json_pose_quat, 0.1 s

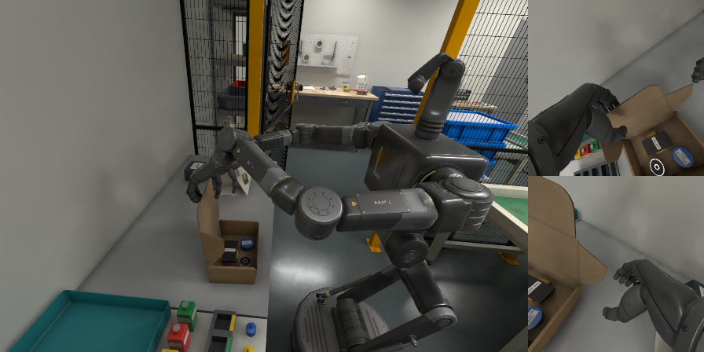R 627 -171 961, -4 34 -94, 99 11 0, 60, tips 15 9 125, 21 84 125, 4 84 125, -13 85 121, -28 87 109. L 643 35 1077, -7 0 -100, -100 -2 7, 40, tips 15 -19 124, 21 -74 125, 4 -74 125, -13 -75 121, -27 -77 109. Base. Camera 467 670 1523, 0 -87 -49, -100 -2 5
{"right": {"position": [0.627, -0.171, 0.961], "rotation": [0.130, -0.658, -0.733, -0.116], "gripper": 0.060, "thumb": [0.015, 0.009, 0.125], "index": [0.021, 0.084, 0.125], "middle": [0.004, 0.084, 0.125], "ring": [-0.013, 0.085, 0.121], "little": [-0.028, 0.087, 0.109]}, "left": {"position": [0.643, 0.035, 1.077], "rotation": [0.025, 0.713, -0.701, -0.023], "gripper": 0.040, "thumb": [0.015, -0.019, 0.124], "index": [0.021, -0.074, 0.125], "middle": [0.004, -0.074, 0.125], "ring": [-0.013, -0.075, 0.121], "little": [-0.027, -0.077, 0.109]}, "base": [0.000, 0.000, 0.000]}

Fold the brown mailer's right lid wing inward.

{"right": {"position": [0.628, -0.170, 0.961], "gripper": 0.061}, "left": {"position": [0.643, 0.037, 1.077], "index": [0.021, -0.075, 0.125]}}
